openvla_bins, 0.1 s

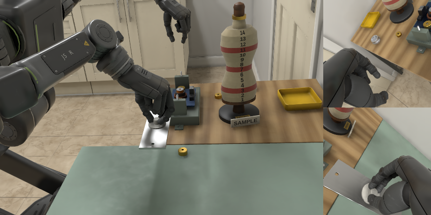R -12 23 815, 11 87 48, 99 -3 -16, 8, tips 15 34 124, 24 56 126, 7 57 125, -10 43 56, -22 42 51. L 56 -236 1204, 11 87 48, -80 -22 56, 16, tips 15 -25 125, 15 -68 126, 7 -43 74, -10 -40 66, -21 -39 59. Base. Camera 518, -10 -87 -48

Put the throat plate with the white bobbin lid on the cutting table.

124 143 117 129 129 129 0 128 128 128 128 128 128 128 128 128 128 128 128 128 128 128 128 128 128 128 128 128 42 128 128 128 128 128 128 128 128 128 128 128 128 128 128 128 128 128 128
